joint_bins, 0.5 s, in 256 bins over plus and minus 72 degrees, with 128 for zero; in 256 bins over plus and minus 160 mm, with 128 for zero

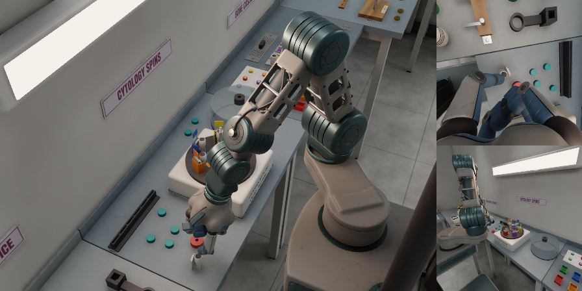R joints 50 -110 14 132 7 21 112, 373 157 94, 21 14 -97, 57 -82 0, 34, tips 0 -27 158, -23 0 96, 0 27 158, 16 0 128. Torso joints 588. Base. Camera 25 736 1055, 33 -64 -69, -89 -45 -1

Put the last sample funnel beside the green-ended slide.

125 126 133 126 130 126 135 54 128 128 128 128 128 128 128 128 128 128 128 128 128 128 128 128
